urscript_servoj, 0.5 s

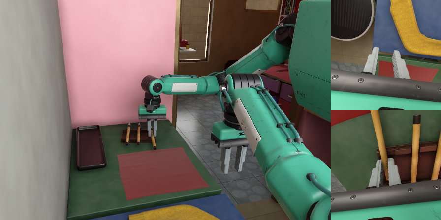R joints 24 46 -27 97 52 -97 114, 548 -396 791, 0 1 -100, 100 -1 0, 10. L joints 61 27 -79 127 68 -103 12, 385 52 910, 0 0 -100, 99 14 0, 28. Torso joints 655. Base. Camera 643 596 1287, -14 -92 -37, -99 14 2
servoj([0.4148, 0.8042, -0.4686, 1.6951, 0.8997, -1.7004, 1.9954]) # right
rq_move(231) # right
servoj([1.0732, 0.4758, -1.3729, 2.2163, 1.1820, -1.7949, 0.2162]) # left
rq_move(191) # left
set_torso([0.655])
set_base([0.000, 0.000, 0.0000])

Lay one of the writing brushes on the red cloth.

servoj([0.4493, 0.8073, -0.4778, 1.7602, 0.9262, -1.7633, 2.0466]) # right
rq_move(238) # right
servoj([1.0740, 0.4762, -1.3716, 2.2170, 1.1839, -1.7956, 0.2164]) # left
set_base([0.000, 0.000, 0.0001])
